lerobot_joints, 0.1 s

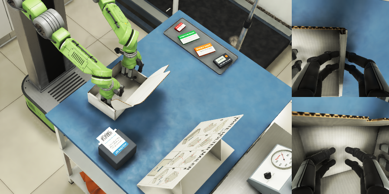R joints -1 9 53 20 49 -100 -66, 561 -108 23, -2 30 -95, -11 95 30, 23, tips 18 -19 146, 18 20 146, -18 20 146, -18 -21 146. L joints -22 9 32 56 32 -112 -27, 545 34 36, 12 4 -99, -10 99 2, 4, tips 19 11 142, 18 -9 141, -18 -9 142, -18 11 142. Torso joints 805. Base. Camera 1257 -805 1581, -32 43 -84, 73 68 7
{"right_j1.pos": -1.4, "right_j2.pos": 9.5, "right_j3.pos": 52.6, "right_j4.pos": 19.9, "right_j5.pos": 48.7, "right_j6.pos": -100.0, "right_j7.pos": -66.3, "right_grip.pos": 18, "right_thumb_x.pos": 18.3, "right_thumb_y.pos": -19.2, "right_thumb_z.pos": 145.6, "right_index_x.pos": 18.4, "right_index_y.pos": 20.0, "right_index_z.pos": 146.5, "right_middle_x.pos": -18.4, "right_middle_y.pos": 19.7, "right_middle_z.pos": 146.5, "right_ring_x.pos": -18.4, "right_ring_y.pos": -20.9, "right_ring_z.pos": 146.5, "left_j1.pos": -21.7, "left_j2.pos": 9.4, "left_j3.pos": 31.6, "left_j4.pos": 56.1, "left_j5.pos": 31.9, "left_j6.pos": -111.8, "left_j7.pos": -26.6, "left_grip.pos": 3, "left_thumb_x.pos": 18.7, "left_thumb_y.pos": 11.4, "left_thumb_z.pos": 142.3, "left_index_x.pos": 18.4, "left_index_y.pos": -8.5, "left_index_z.pos": 140.6, "left_middle_x.pos": -18.4, "left_middle_y.pos": -8.9, "left_middle_z.pos": 141.6, "left_ring_x.pos": -18.4, "left_ring_y.pos": 11.4, "left_ring_z.pos": 142.1, "t1.pos": 804.6, "forward.pos": 0.0, "left.pos": 0.0, "turn_left.pos": 0.0}

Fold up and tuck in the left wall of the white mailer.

{"right_j1.pos": -1.1, "right_j2.pos": 10.8, "right_j3.pos": 49.7, "right_j4.pos": 19.0, "right_j5.pos": 48.5, "right_j6.pos": -98.6, "right_j7.pos": -67.8, "right_grip.pos": 28, "right_thumb_x.pos": 17.3, "right_thumb_y.pos": -31.3, "right_thumb_z.pos": 149.6, "right_index_x.pos": 18.4, "right_index_y.pos": 19.6, "right_index_z.pos": 146.4, "right_middle_x.pos": -18.4, "right_middle_y.pos": 19.1, "right_middle_z.pos": 145.6, "right_ring_x.pos": -18.4, "right_ring_y.pos": -49.0, "right_ring_z.pos": 150.6, "left_j1.pos": -23.6, "left_j2.pos": 1.3, "left_j3.pos": 31.4, "left_j4.pos": 66.8, "left_j5.pos": 20.9, "left_j6.pos": -99.4, "left_j7.pos": -30.7, "left_grip.pos": 0, "left_thumb_x.pos": 18.7, "left_thumb_y.pos": 11.4, "left_thumb_z.pos": 143.3, "left_index_x.pos": 18.4, "left_index_y.pos": -7.5, "left_index_z.pos": 141.6, "left_middle_x.pos": -18.4, "left_middle_y.pos": -6.9, "left_middle_z.pos": 141.6, "left_ring_x.pos": -18.4, "left_ring_y.pos": 6.3, "left_ring_z.pos": 141.1, "t1.pos": 803.3, "forward.pos": 0.1, "left.pos": -0.1, "turn_left.pos": 0.0}
